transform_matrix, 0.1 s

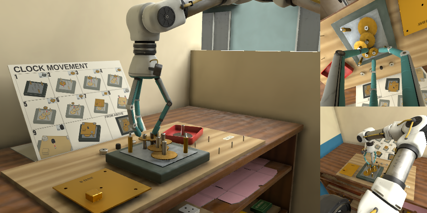R 590 11 96, 1 0 -100, 80 60 0, 39, tips 0 -26 199, 22 13 199, -23 14 199. Base. Camera 31 577 320, 65 -73 -20, -75 -67 0
matrix: -0.600 0.800 0.005 0.590 0.800 0.600 0.001 0.011 -0.002 0.005 -1.000 0.096; gripper: 0.039; thumb: 0.000 -0.026 0.199; index: 0.022 0.013 0.199; middle: -0.023 0.014 0.199
base: 0.000 0.000 0.000

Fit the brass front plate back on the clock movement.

matrix: -0.550 0.835 0.004 0.587 0.835 0.550 0.002 0.017 -0.001 0.004 -1.000 0.126; gripper: 0.068; thumb: 0.000 -0.043 0.199; index: 0.037 0.022 0.199; middle: -0.038 0.022 0.199
